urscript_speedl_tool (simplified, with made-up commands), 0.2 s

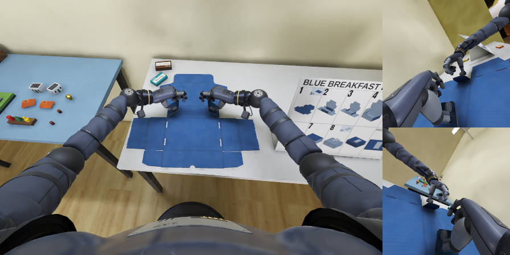R 63 571 471, -60 79 10, -72 -59 37, 23, tips 16 20 107, 17 72 107, 6 43 74, -10 40 66, -21 39 60. L -46 571 473, 61 79 8, -73 59 -34, 22, tips 16 -21 107, 17 -72 108, 6 -43 74, -10 -40 66, -22 -39 60. Base. Head -1 58. Camera 636, 0 85 52, 100 0 0

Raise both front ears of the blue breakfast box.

right: speedl(in_tool([0.132, -0.078, -0.131, 0.62, -0.02, -0.39]), a=5)
right: rq_move(197)
right: set_thumb([0.000, 0.000, 0.000])
right: set_index([0.000, 0.000, 0.000])
right: set_middle([0.000, 0.000, 0.000])
right: set_ring([0.000, 0.000, 0.000])
right: set_little([0.000, 0.000, 0.000])
left: speedl(in_tool([0.131, 0.073, -0.132, -0.62, -0.03, 0.39]), a=5)
left: rq_move(196)
left: set_thumb([0.000, 0.000, 0.000])
left: set_index([0.000, 0.000, 0.000])
left: set_middle([0.000, 0.000, 0.000])
left: set_ring([0.000, 0.000, 0.000])
left: set_little([0.000, 0.000, 0.000])
set_base([0.000, 0.000, 0.00])
set_head([0.00, 0.00])
